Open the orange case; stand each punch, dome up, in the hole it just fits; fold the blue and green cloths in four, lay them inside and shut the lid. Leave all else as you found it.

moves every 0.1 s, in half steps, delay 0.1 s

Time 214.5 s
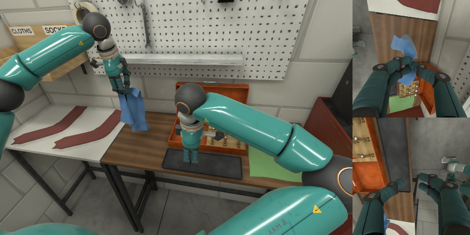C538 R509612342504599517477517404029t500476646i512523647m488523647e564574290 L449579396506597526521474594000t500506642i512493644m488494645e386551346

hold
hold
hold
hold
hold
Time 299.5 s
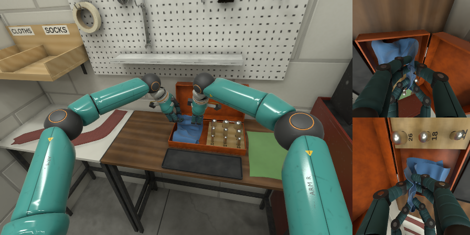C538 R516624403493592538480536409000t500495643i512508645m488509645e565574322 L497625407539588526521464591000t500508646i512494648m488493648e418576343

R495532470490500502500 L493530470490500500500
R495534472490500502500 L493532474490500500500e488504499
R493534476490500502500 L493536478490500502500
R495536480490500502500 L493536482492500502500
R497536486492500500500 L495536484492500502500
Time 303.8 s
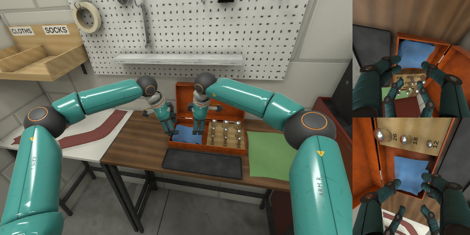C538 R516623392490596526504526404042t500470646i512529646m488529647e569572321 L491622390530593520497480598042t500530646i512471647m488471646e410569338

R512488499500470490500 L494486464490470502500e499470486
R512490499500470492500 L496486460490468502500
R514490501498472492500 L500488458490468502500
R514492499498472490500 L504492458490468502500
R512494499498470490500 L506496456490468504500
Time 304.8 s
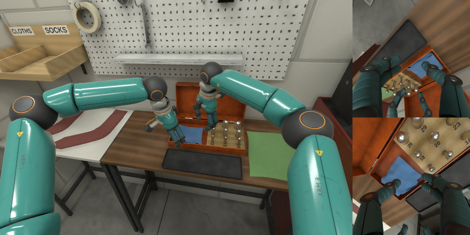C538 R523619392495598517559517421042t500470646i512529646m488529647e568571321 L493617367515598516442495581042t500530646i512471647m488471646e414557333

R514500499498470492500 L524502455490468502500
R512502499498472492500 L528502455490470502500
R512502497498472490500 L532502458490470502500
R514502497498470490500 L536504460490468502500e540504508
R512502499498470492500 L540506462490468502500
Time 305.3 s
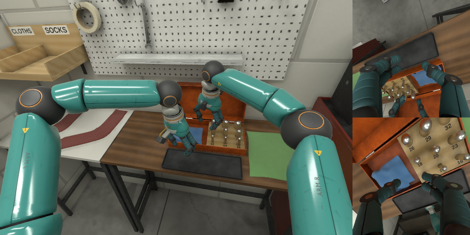C538 R527619391499599514580509441042t500470646i512529646m488529647e568572321 L500618354508599510421500561042t500530646i512471647m488471646e424554334

R510504500498470492500 L542506464490468502500
R508504498498470492500 L546504466490468502500
R508504498500470490500 L553506469490470502500
R508504498500470490500 L557508475490470500500
R508504498498472492500 L555508479490470500500e560498493
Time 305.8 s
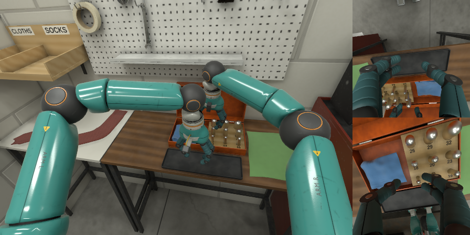C538 R530620390503599512594501466042t500470646i512529646m488529647e568573321 L513620345503600503406502535042t500530646i512471647m488471646e439554334

R504504500498484496500 L535504488494482500500e538498494
hold
L498502500500500500500
R500500500500500500500
L500500500
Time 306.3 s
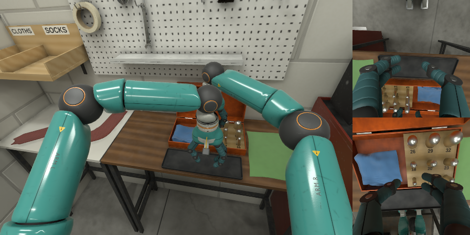C538 R530621390504599511597498476042t500470646i512529646m488529647e567573321 L519621342502600499403503524042t500530646i512471647m488471646e444554333

hold
B500499500
B501496500
B502492500
R502500500 B502488500
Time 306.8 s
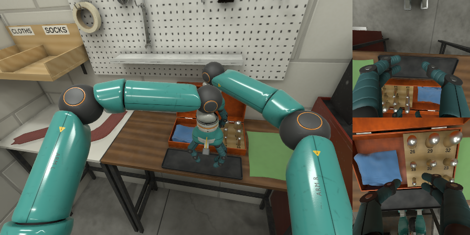C538 R531620390505599511597498476042t500470646i512529646m488529647e569573322 L520620342503600499403503524042t500530646i512471647m488471646e445554333

B503484500
B504480500
B505476500
B505473500
B506470500
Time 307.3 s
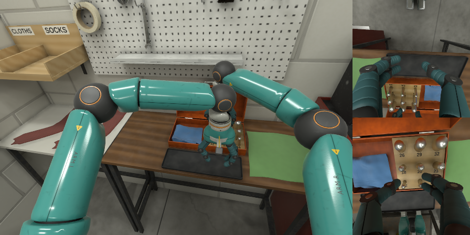C538 R541620391505599511597498476042t500470646i512529646m488529647e578573322 L529620343503600499403503524042t500530646i512471647m488471646e454554333

B507468500
B507466500
B507464500
B507463500
B507463500
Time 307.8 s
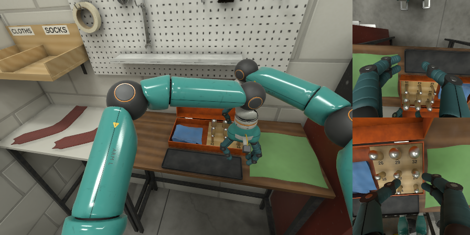C538 R561620391504599511597498476042t500470646i512529646m488529647e600573323 L550620344503600499403503524042t500530646i512471647m488471646e477554334

B507463500
B508463500
B508464500
B507465500
B506467500
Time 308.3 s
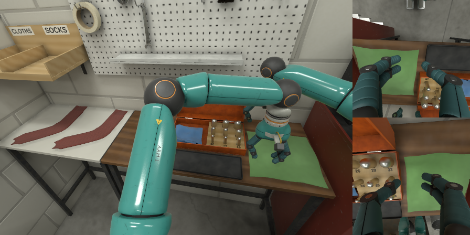C538 R582620392504599511597499476042t500470646i512529646m488529647e621573323 L571621344502600499403503524042t500530646i512471647m488471646e497554335

B506469500
B506471500
B505474500
B504478500
B504481500
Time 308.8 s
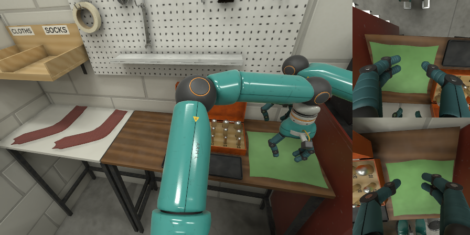C538 R599621393504599511597499476042t500470646i512529646m488529647e636573324 L587621345502600499403502524042t500530646i512471647m488471646e513554335

B503485500
B502489500
B501494500
hold
hold
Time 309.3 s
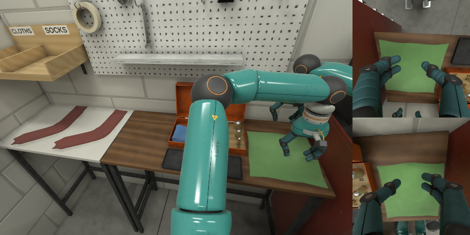C538 R605620393504599511597499476042t500470646i512529646m488529647e642573324 L594621345502600499403502524042t500530646i512471647m488471646e518554336

R498534500 L494536502
R500568502 L492572502
R502580502 L494580502e501528516
R500570500 L498570502e507522512
R500556498 L500558500
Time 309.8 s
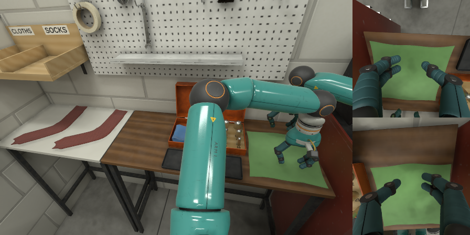C538 R604634393505599511597498476042t500470646i512529646m488529647e644580325 L592634346502600499403503524042t500530646i512471647m488471646e518560339

R500544500 L500546500
R500534500 L500534500
R500524500 L500524500
R500516500 L500516498
R500512500 L500512500
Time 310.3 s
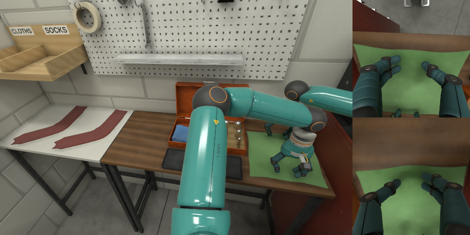C538 R605644393505599511597498476042t500470646i512529646m488529647e645584326 L592645345502600499403503524042t500530646i512471647m488471646e519564341

R500508500 L500508500
R500506500 L500506500
hold
R500506500
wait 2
R500506500498500498500m500501501
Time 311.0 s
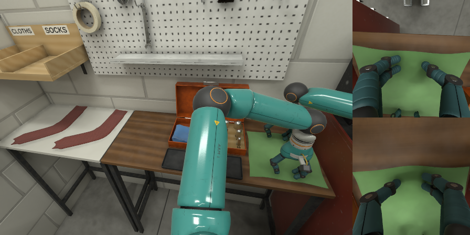C538 R604645393505599512597498476042t500470646i512529646m488529646e645584326 L592645345502600500403502524042t500530645i512471646m488471646e519565341

Rt500503500i500498500m500498501 Lt500498500i500503500m500502500
R500506500498500498500t500506499i500496500m500496500 Lt500494499i500504500m500504500
Rt500512497i500492498m500492498 Lt500488497i500509498m500509498
Rt500515496i500489497m500489497 Lt500483495i500512497m500512497
Rt500509498i500493499m500492499 Lt500489497i500509498m500509498
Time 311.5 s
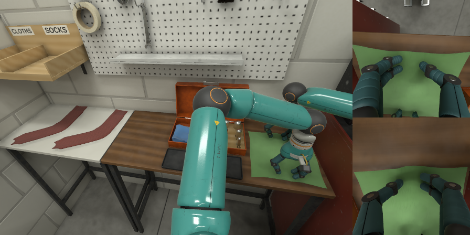C538 R605645393506599510597496476025t500480643i512522645m488523645e644584326 L592646345502600499403502524024t500520643i512478645m488478645e519565341

Rt500502500m500496500 Lt500496500m500504500
Rm500499501 Lt500502502i500501501
Rt500498502i500500501 Lt500503502i500499501m500499501
Rt500496502i500503501m500502501 Lt500505502i500497502m500497502
Rt500493502i500505501m500504502 Lt500508502i500494502m500494502
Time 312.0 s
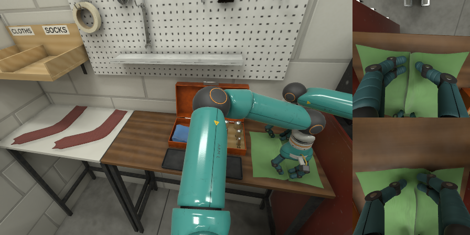C538 R605645393506599510597496476020t500482644i512519646m488520645e644584326 L592646345503600499403503524018t500517643i512482645m488482645e519565341

Rt500492502i500505501m500505502 Lt500508502i500493502m500494502
Rt500492502m500505502 Lt500507501i500493501m500494501
Rt500493501m500505501 Lt500506501i500494501m500495501
Rt500498501i500499500m500502501 Lt500503501i500498501m500498500
Lt500498500i500501500m500502500
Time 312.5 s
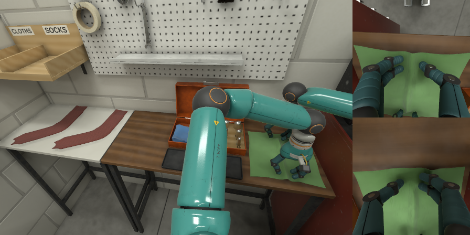C538 R604645393506599511597497476031t500475645i512524647m488523646e644584326 L592646345503600499403503524032t500525645i512476646m488476646e519565341

Rt500504499i500497499m500497499 Lt500492498i500506499m500507498
Rt500508498i500494499m500494499 Lt500486496i500510497m500511497
Rt500514495i500490497m500489497 Lt500483494i500514496m500514496
Rt500517494i500487496m500486496 Lt500487495i500512497m500511497
Rt500514494i500488496m500487496 Lt500491497i500509498m500509498
